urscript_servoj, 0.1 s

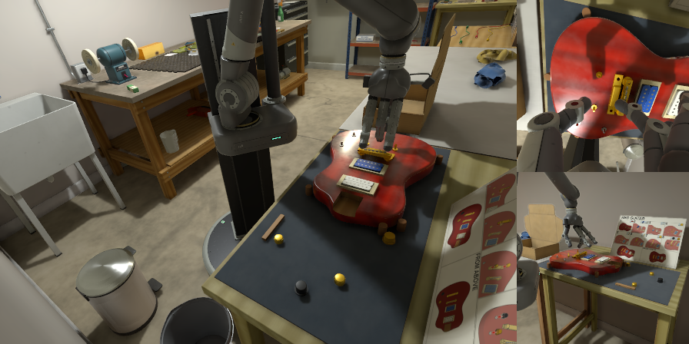R joints -54 11 -1 113 -21 66 78, 351 360 971, 4 -3 -100, 75 -67 5, 41, tips 0 -32 176, 30 125 157, 0 32 178, -30 119 162. Torso joints 674. Base. Camera 995 -121 1386, -81 13 -58, 24 96 -11
servoj([-0.9446, 0.1903, -0.0244, 1.9667, -0.3695, 1.1496, 1.3670])
rq_move(187)
set_thumb([0.000, -0.032, 0.176])
set_index([0.030, 0.125, 0.157])
set_middle([0.000, 0.032, 0.178])
set_ring([-0.030, 0.119, 0.162])
set_torso([0.674])
set_base([0.000, 0.000, 0.0000])

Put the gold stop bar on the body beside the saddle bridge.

servoj([-0.9201, 0.1787, -0.0067, 1.9804, -0.3641, 1.1320, 1.2032])
rq_move(103)
set_thumb([0.000, -0.060, 0.176])
set_index([0.030, 0.124, 0.157])
set_middle([0.000, 0.058, 0.178])
set_ring([-0.030, 0.123, 0.158])
